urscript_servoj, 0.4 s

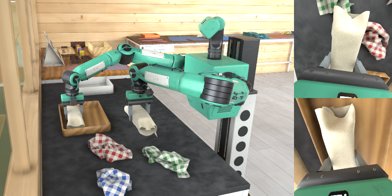R joints 104 10 -124 49 -58 77 120, 783 -136 30, -1 0 -100, -100 -2 1, 65. L joints 113 45 -102 112 106 -88 -26, 526 188 128, 0 -1 -100, 100 -2 0, 65. Torso joints 493. Base. Camera 896 1359 649, -31 -89 -33, -95 32 2
servoj([1.8100, 0.1786, -2.1671, 0.8471, -1.0165, 1.3457, 2.0861]) # right
rq_move(104) # right
servoj([1.9639, 0.7773, -1.7730, 1.9490, 1.8553, -1.5329, -0.4471]) # left
rq_move(104) # left
set_torso([0.493])
set_base([0.000, 0.000, 0.0000])

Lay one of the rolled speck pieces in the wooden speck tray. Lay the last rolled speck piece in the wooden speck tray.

servoj([1.7992, 0.1644, -2.1644, 0.8104, -1.0157, 1.3542, 2.0694]) # right
rq_move(126) # right
servoj([1.9658, 0.7777, -1.7718, 1.9497, 1.8570, -1.5345, -0.4465]) # left
rq_move(127) # left
